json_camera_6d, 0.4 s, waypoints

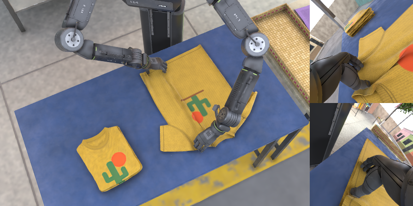R 3 -161 1721, 4 43 90, 93 -34 13, 60, tips 12 3 104, 17 77 104, 3 73 105, -11 72 102, -23 73 92. L 207 167 1552, 4 44 90, 87 -45 19, 40, tips 12 -14 105, 17 -67 106, 4 -66 105, -11 -66 103, -25 -69 93. Base. Camera 2268, -4 -44 -90
{"right": {"position": [0.003, -0.161, 1.721], "rotation": [-0.363, -0.834, 0.416, 0.931, -0.341, 0.128], "gripper": 0.060, "thumb": [0.012, 0.003, 0.104], "index": [0.017, 0.077, 0.104], "middle": [0.003, 0.073, 0.105], "ring": [-0.011, 0.072, 0.102], "little": [-0.023, 0.073, 0.092]}, "left": {"position": [0.207, 0.167, 1.552], "rotation": [-0.485, -0.777, 0.401, 0.874, -0.450, 0.186], "gripper": 0.040, "thumb": [0.012, -0.014, 0.105], "index": [0.017, -0.067, 0.106], "middle": [0.004, -0.066, 0.105], "ring": [-0.011, -0.066, 0.103], "little": [-0.025, -0.069, 0.093]}, "base": [0.000, 0.000, 0.000]}

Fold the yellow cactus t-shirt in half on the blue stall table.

{"right": {"position": [0.003, -0.160, 1.722], "rotation": [-0.362, -0.835, 0.415, 0.931, -0.341, 0.127], "gripper": 0.056, "thumb": [0.013, 0.014, 0.104], "index": [0.017, 0.068, 0.105], "middle": [0.003, 0.075, 0.105], "ring": [-0.011, 0.071, 0.102], "little": [-0.024, 0.073, 0.091]}, "left": {"position": [0.207, 0.168, 1.554], "rotation": [-0.485, -0.778, 0.400, 0.874, -0.450, 0.184], "gripper": 0.075, "thumb": [0.013, 0.004, 0.104], "index": [0.017, -0.082, 0.105], "middle": [0.004, -0.082, 0.105], "ring": [-0.011, -0.076, 0.102], "little": [-0.024, -0.077, 0.091]}, "base": [0.000, 0.000, 0.000]}
